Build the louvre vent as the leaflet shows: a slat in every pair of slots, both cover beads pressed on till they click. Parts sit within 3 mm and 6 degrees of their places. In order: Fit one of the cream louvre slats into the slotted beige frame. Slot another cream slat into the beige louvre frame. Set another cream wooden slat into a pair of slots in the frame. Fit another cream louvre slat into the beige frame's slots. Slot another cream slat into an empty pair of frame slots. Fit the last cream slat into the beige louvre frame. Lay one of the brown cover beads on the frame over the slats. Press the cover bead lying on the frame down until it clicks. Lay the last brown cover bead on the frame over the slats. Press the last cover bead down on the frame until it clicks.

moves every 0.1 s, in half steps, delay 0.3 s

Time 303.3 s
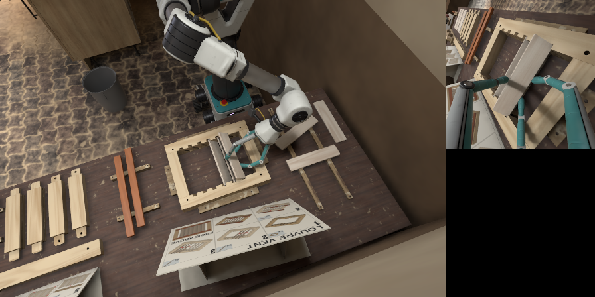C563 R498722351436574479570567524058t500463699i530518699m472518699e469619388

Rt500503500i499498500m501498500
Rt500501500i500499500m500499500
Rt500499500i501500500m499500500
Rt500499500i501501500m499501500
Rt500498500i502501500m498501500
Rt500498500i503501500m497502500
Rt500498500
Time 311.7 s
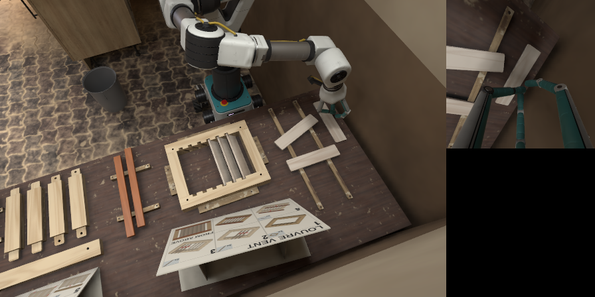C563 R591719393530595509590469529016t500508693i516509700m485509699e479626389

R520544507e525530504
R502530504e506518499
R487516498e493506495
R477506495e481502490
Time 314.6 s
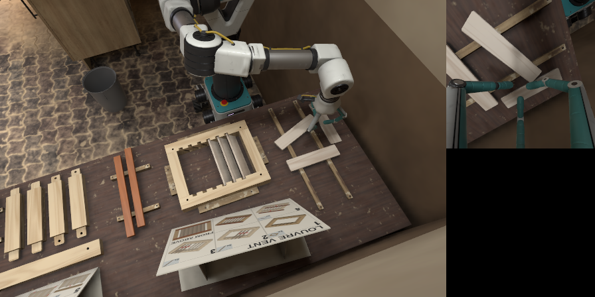C563 R577720383510599511561486578029t500476683i516510682m483509682e478630387

R538498495477428504500e548506524
R537498498478428501500
R535498497477428499500
R532502496479436500500
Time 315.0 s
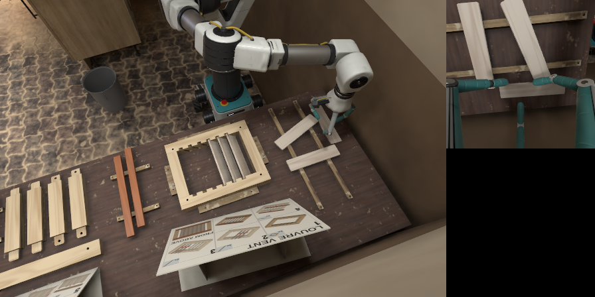C563 R583720381501600501523498597060t500464683i531518684m469518684e490632392

R527508499482446501500
R519512501488464500500
R512512500493478499500
R504508500
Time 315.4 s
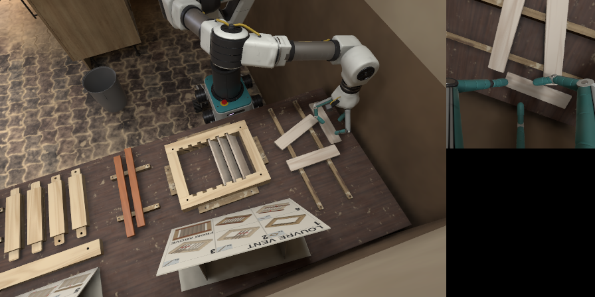C563 R589720379503599490483511598060t500464683i531518684m469518684e495633395

R501504502
Re504498503
hold
hold
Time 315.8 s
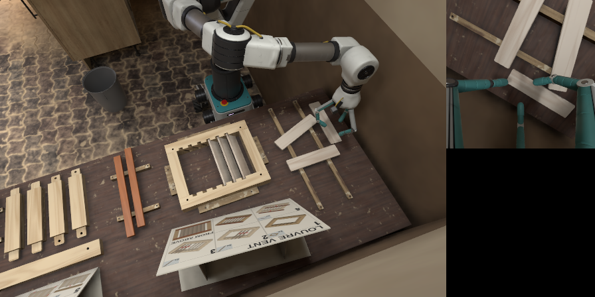C563 R591722379504599486470515594060t500464683i531518684m469518684e497634395

R501498502
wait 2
R501510502
R500522504
R500538504
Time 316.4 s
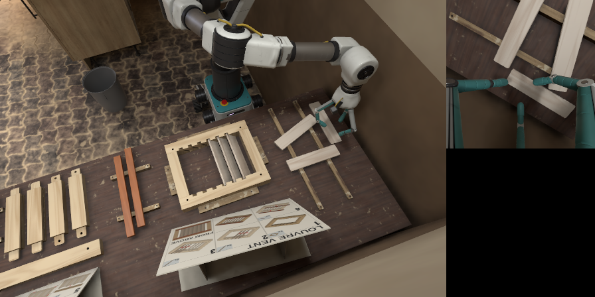C563 R591722379504599486470515594060t500464683i531518684m469518684e497633396

R500544504500502500500
R501544502
R501538502
R501528502
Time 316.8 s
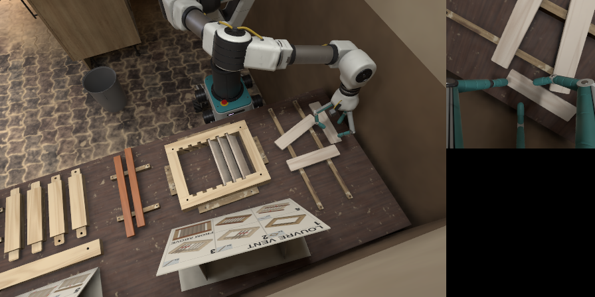C563 R591726379504599486470515594060t500464683i531518684m469518684e497635395

R499518503
hold
R499504503
hold
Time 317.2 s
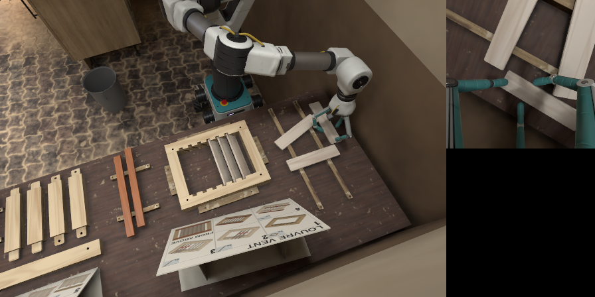C563 R591733379504599486471514595060t500464683i531518684m469518684e498640395

hold
R501504502t500502500i498499500m502499500
R501508502t500506498i494496498m506497498
R501512502t500507498i492495498m509495498
R501512502t500505498i493496498m507496498e504504503
Rt500503498i495498498m505497498
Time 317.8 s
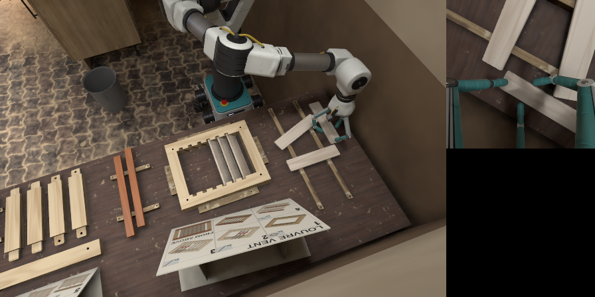C563 R591733379504599486471514595059t500464683i531518683m469518683e498640395

R500510500
Rt500500499i496499499m503499499
R500508500
hold
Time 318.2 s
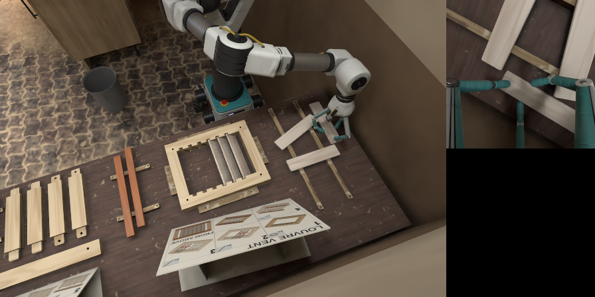C563 R591734379505599486471515595049t500470681i527514681m473515681e498640395

Rt500500501
hold
R500508500
R500506500
R500498500
R500480500
R498454501
R487430498498500501500t500500499i497499499m504499499
R465420490497500504500t500501498i496499498m504499498e470454491
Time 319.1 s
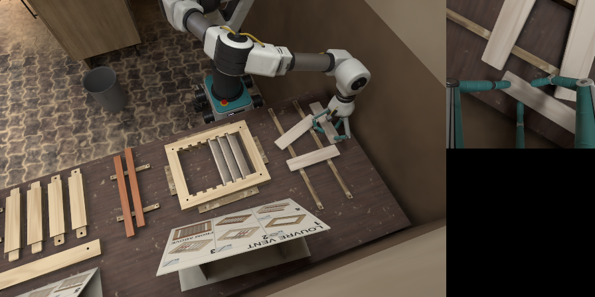C563 R591734379504599486471515595048t500470680i527514680m473515680e498640395

R434432475498500505500m505498498e448452481
R400452459499500510500t500501499e426458470
R374470451498500513500e413470463
R361480447497498515500e407474464
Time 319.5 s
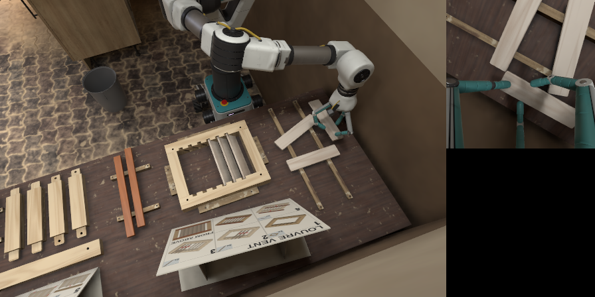C563 R588724378503599485471515594047t500471679i527514680m473514680e496635394

R357484444498498517500e403476469
R358484446497498515500e403478474
R360486445497500515500e404478480
R360486445497500515500
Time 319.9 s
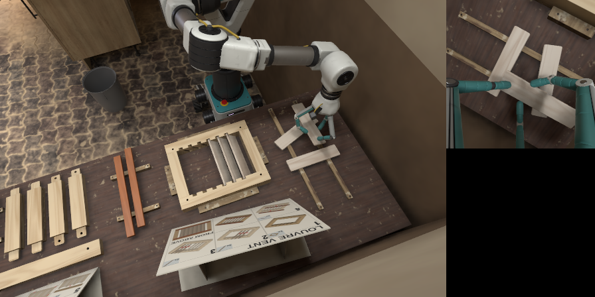C563 R567719369497599484469515594046t500471678i527514680m473514680e481628389

R360484445498500517500
R360484445498500517500e407486492
R359486443498500517500e407486497
R358486446497500515500e409488500
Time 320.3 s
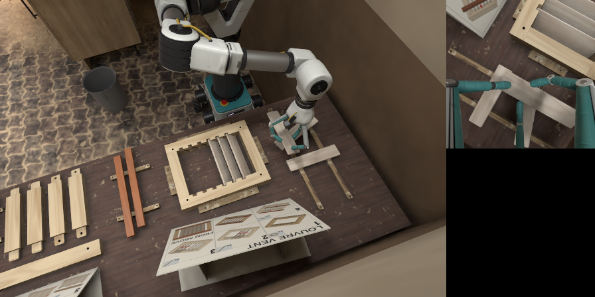C563 R542717359489598482468514594046t500471678i527514680m473514680e463623385

R358484446495500516500e408492503
R358484446495500516500e410496506
R361484447495500516500e414498509
R360486445497500515500e416504510
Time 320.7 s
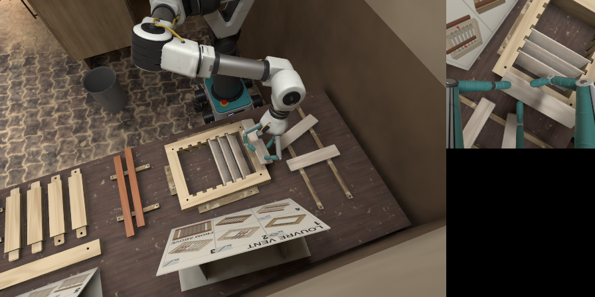C563 R517714350480596481466512593046t500471678i527514680m473514680e447621384

R360486445497500515500e420504512
R359486443497500515500e419506515
R363484446497500515500e423506517
R367486450497500515500e428508519
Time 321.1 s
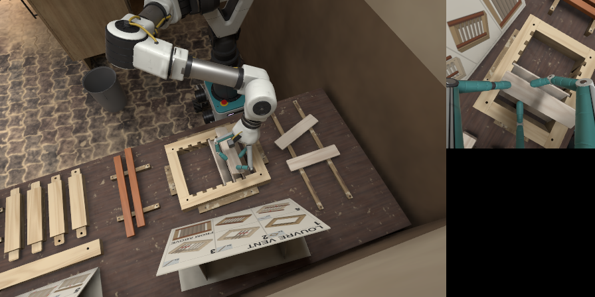C563 R493712340472594478465511593046t500471678i527514680m473513680e431620386

R379492455496500514500e436512517
R400502464e443520513
R425506473e452532508
R450508484499500503500
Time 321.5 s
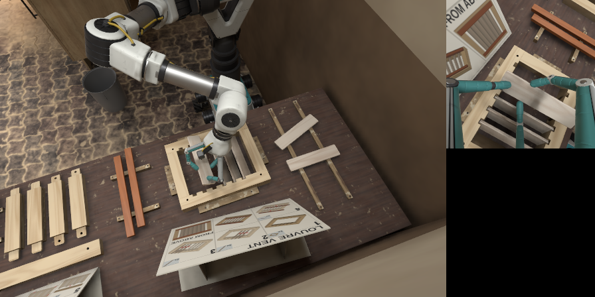C563 R469710330465591477464509593046t500471678i527514680m473513680e417620389

R470506491e477532499
hold
hold
hold
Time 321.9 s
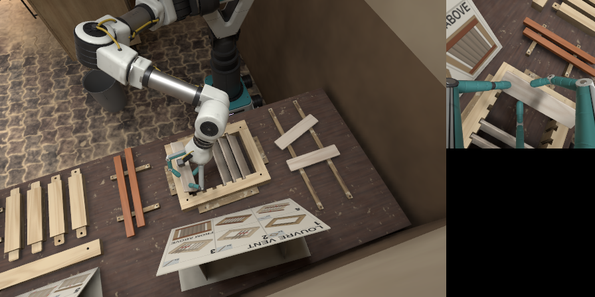C563 R456711326463590477464509593046t500471678i527514680m473513680e408624392

hold
hold
hold
hold
R499502503498500505500
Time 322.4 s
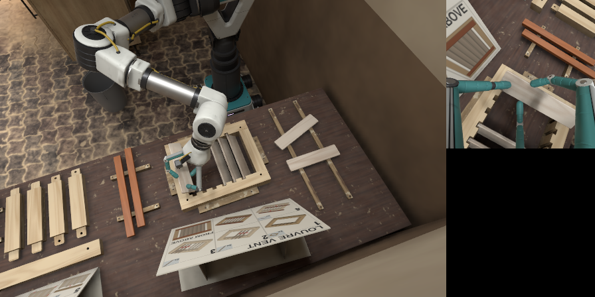C563 R455712325462590477464509593046t500471678i527514680m473513680e407626392

R498508501496500514500
R498520501493500524500
R497530499492502534500
R498536501491502537500
R500536500492502534500
R505532504493500524500
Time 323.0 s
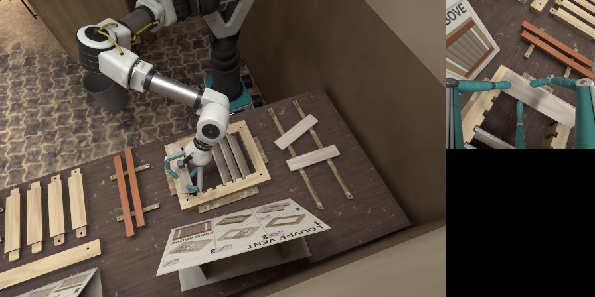C563 R454713325457587475463508593046t500471678i527514680m473513680e409626390

R510528506494500515500
R514526508
R518522508
R518516508
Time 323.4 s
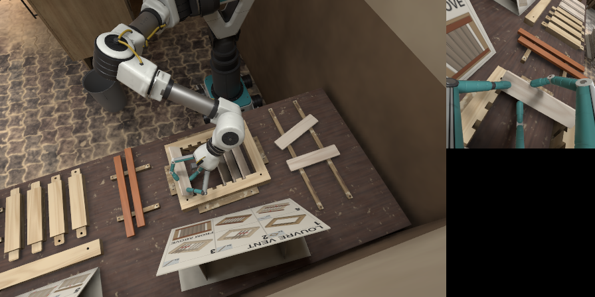C563 R453719324441575472463505593046t500471678i526514680m473513680e420629386

R513512507
R507506505
hold
hold
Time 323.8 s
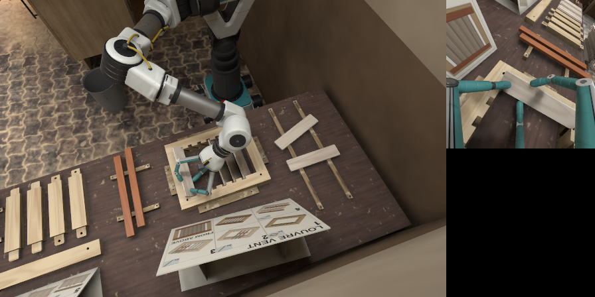C563 R455723325438573471463506593046t500471678i527513680m473513680e424631384

R504494503m504500499
R506490503t500499501i496500500m503501500
R513482507t500496504i500502503m499503503
R518476508t500492507i504504506m495505506
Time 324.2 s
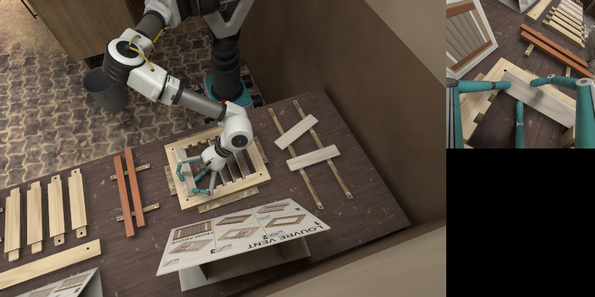C563 R456724326438573471463506593046t500471678i527513680m474513680e425632383

R522464511t500493506i506504505m494504505
R522456511
R525442512502500495500
R528436514507498487500
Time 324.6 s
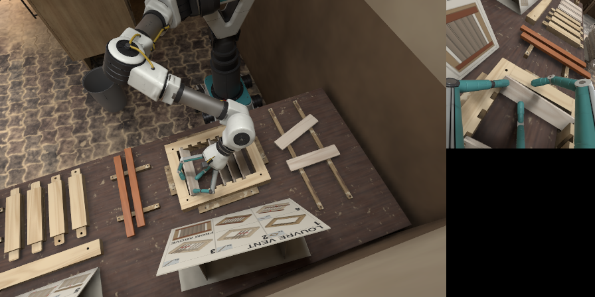C563 R458721326439573471463506593056t500465684i529517684m470517684e426631384

R534444520516498471500
R541460528524496457500e451482518
R547476531529494445500
R551486534532492439500
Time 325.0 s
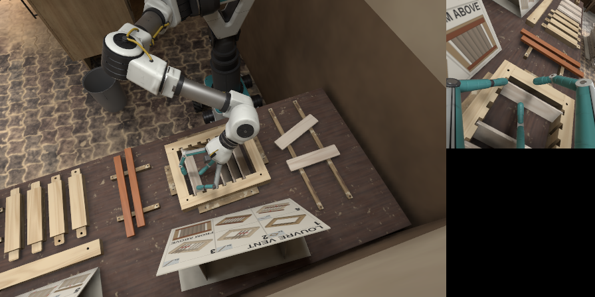C563 R462713328442576472462506592062t500463686i532518686m468518686e426627385

R551492534533492436500
R549496530532492439500
R539496524527494449500
R530496518520496462500
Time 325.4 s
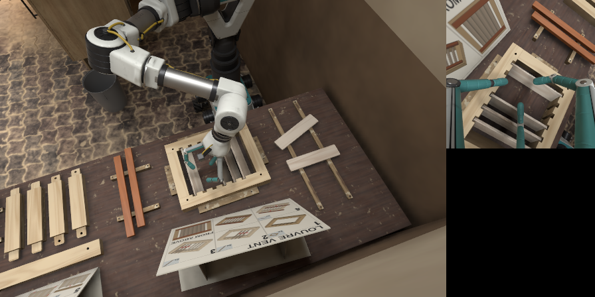C563 R472710334469594485460502592062t500463686i532518686m468518686e416625388

R518496513
R509498509506500490500
hold
hold
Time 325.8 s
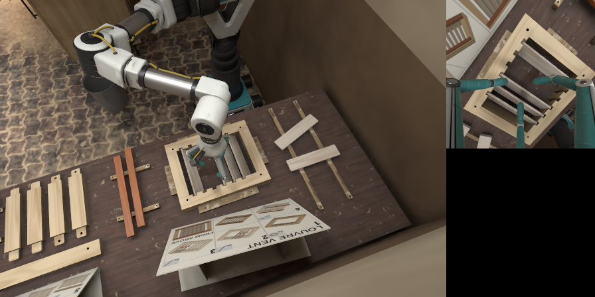C563 R480710338498600498458500591062t500463686i532518686m468518686e406630391

hold
R501496502i500501501m500500501
Rt500492505i507504505m493504505
Rt500479511i522513512m478513512
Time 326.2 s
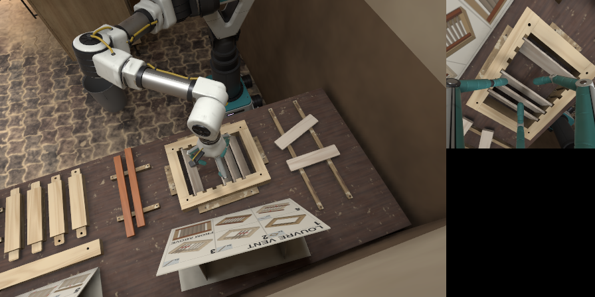C563 R481711339500600500458500591062t500463686i532518686m468518686e405631391

Rt500455513i536521513m464521513
Rt500452508i535520509m465520509
Ri528516502m472516502
Rt500486499
hold
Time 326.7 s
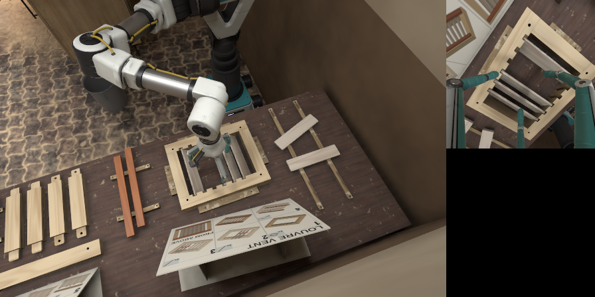C563 R481710339500600500458500591133t500427700i563536700m437536700e405631391

hold
R515498510500498500500t500503500i498499500m502499500e510494497
R532498521500496500500t500509500i493496500m507496500
R557498537500494500500t500512500i490494500m510495500
R577498549500492500500t500512500i491495500m509495500
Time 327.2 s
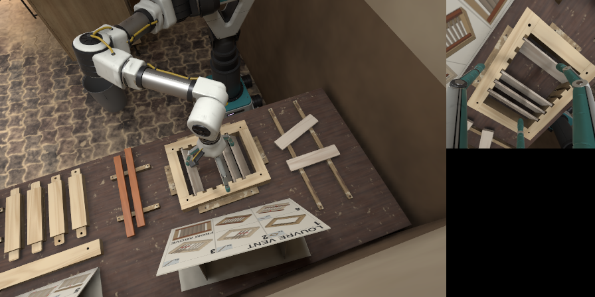C563 R481710339500600500458500591175t500403699i583548700m417548700e405631391

R594498558500492500500t500512500i491495499m509495499e554488482
R599498560500492500500t500512500i491495499m509495499
R601496563500492500500t500511500i491495500m509495500
R601498563500492500500t500511500i490494500m510494500
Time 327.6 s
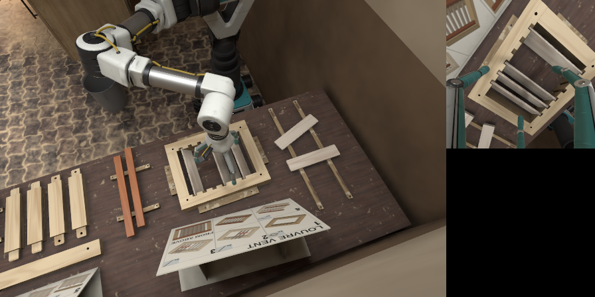C563 R488711343500600500455500589155t500416700i573542700m427542700e409629389

R600498561500490500500t500511500i489494500m510494500e573492483
R600498561500490500500t500511500i490494500m510494500e576490485
R600496561500490500500t500511500i490494500m510494500e580490488
R600498561500492500500t500512500i489494500m510494500e581494490
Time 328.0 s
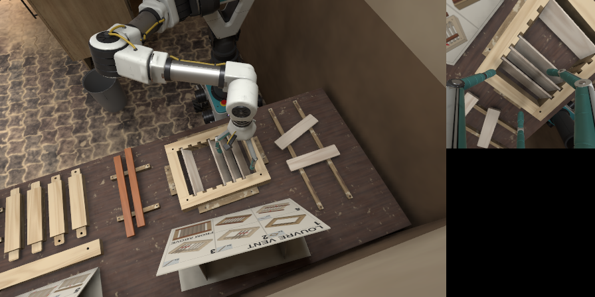C563 R505711353500600500451500587128t500431700i561536700m438536700e420627386

R600498561500492500500t500512500i490494500m510494500e580496492
R600498561499492498500t500512500i490494500m510494500e584498495
R598498562499490498500t500505500i496497500m510495500e588500497
R598498562500490500500t500504500i496498500m504498500e585500501
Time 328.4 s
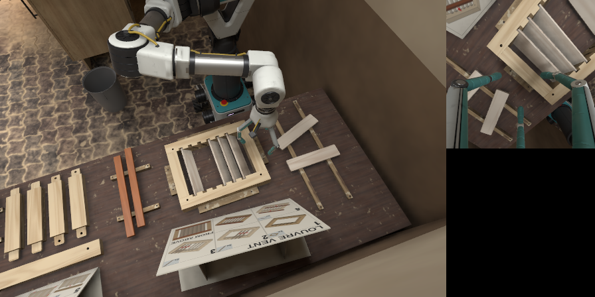C563 R522711363499600500446500584097t500446700i548528699m452528700e434625384

R600498561502490499500e591502504
R599498560502492499500t500509499i490494499m508495499e593504508
R586504553499492498500t500501500i498499500m502499500
R568508545499494498500i499500500
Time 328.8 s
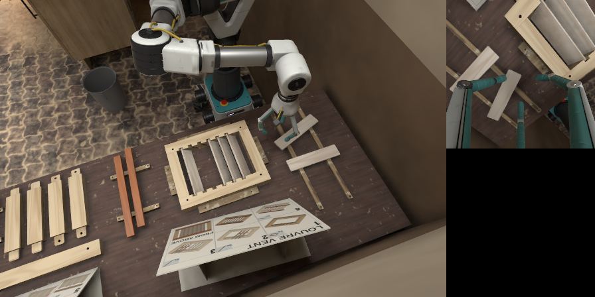C563 R539711373499600500442500581075t500457700i540523699m463522700e449624383

R543512529
R522510515
hold
R502504504
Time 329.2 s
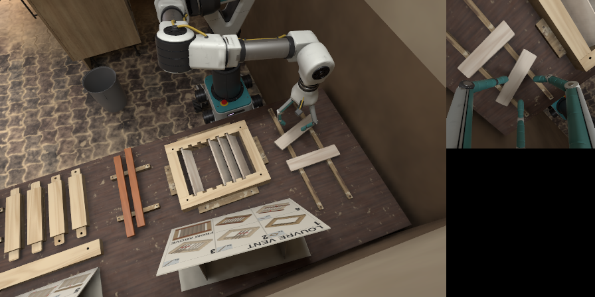C563 R554712382499600500438500578068t500460700i535520699m466520699e463624385

hold
hold
hold
hold
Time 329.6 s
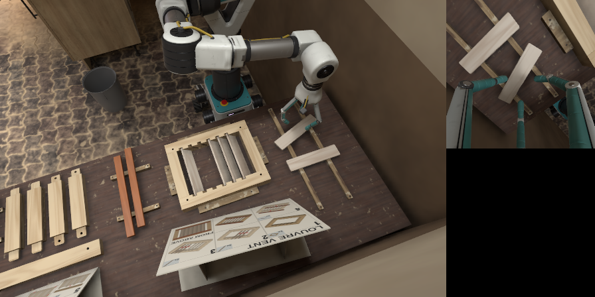C563 R556713383500600500438500578069t500459700i535521699m465521700e465625385

hold
R502512504
R506526506
R508548507e516526496
R509560509e518532495
R508560507e516530496
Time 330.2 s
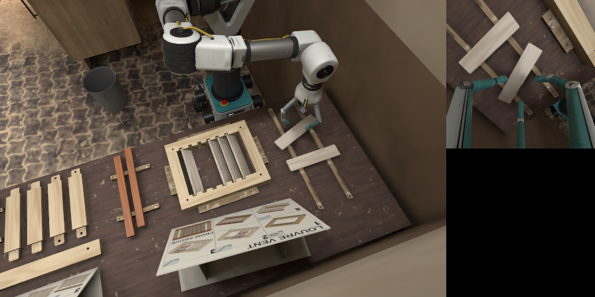C563 R556713383500600500437500578069t500459700i535521699m465521700e465626385

R503552505
R501534502
R499522503
R501512502
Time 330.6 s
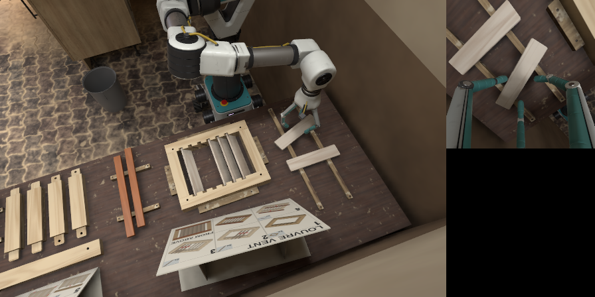C563 R558723384500600500437500578069t500459700i535521699m465521700e468630384

hold
hold
hold
Rt500503500i498498500m502498500
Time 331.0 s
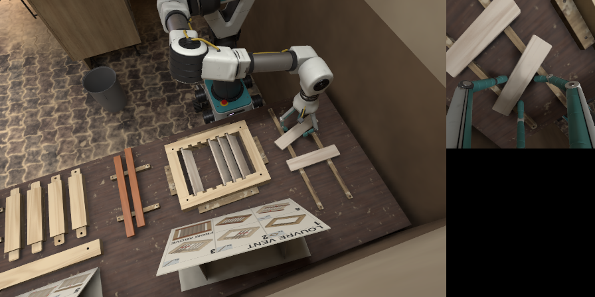C563 R558728384500600500437500578069t500459700i535521699m465521700e468632384

Rt500505500i496497500m504497500
Rt500505500
Rt500504500i496498500m504498500
Rt500504499i496498499m504497499
hold
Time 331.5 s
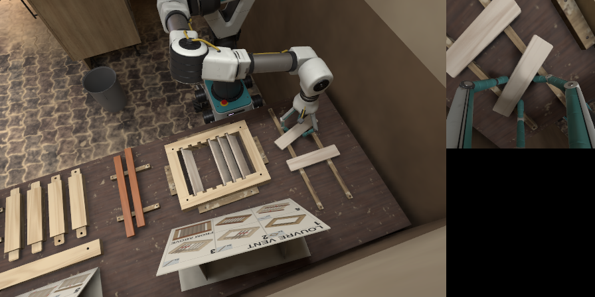C563 R558728384500600500437500578064t500462700i533519699m467519700e468633384

R502496504t500505499i497497499m504496499
R502488504i498496500m503497500
R502476504
R499454503
R495434498498502501500e489468506
